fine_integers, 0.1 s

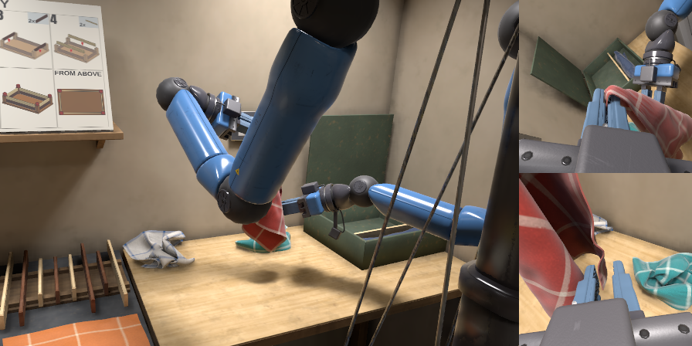R 495 30 168, 71 60 -37, 65 -76 0, 20. L 507 94 372, -9 -93 -36, -61 34 -72, 6. Base. Camera -424 577 549, 85 -45 -26, -45 -89 5
49521,3032,16793,-21816,-7995,-14762,2007,50695,9434,37218,6710,-21821,14425,618,0,0,0

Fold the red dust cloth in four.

49539,3036,16861,-21815,-8004,-14758,7,50679,9423,37229,6704,-21799,14437,42,0,7,0
